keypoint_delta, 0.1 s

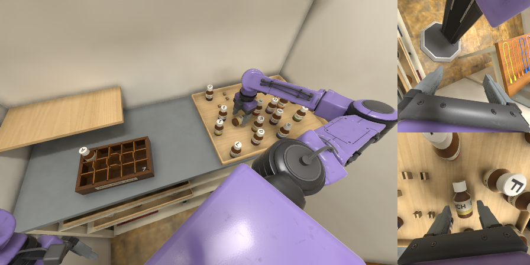R 199 583 498, 0 100 0, 52 0 -86, 60. L -275 475 -75, 35 86 -37, -18 -32 -93, 94. Base. Head -44 55. Camera 640, 0 82 57, 100 0 0

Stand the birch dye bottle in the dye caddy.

R499524500502499500502499500 B500500500
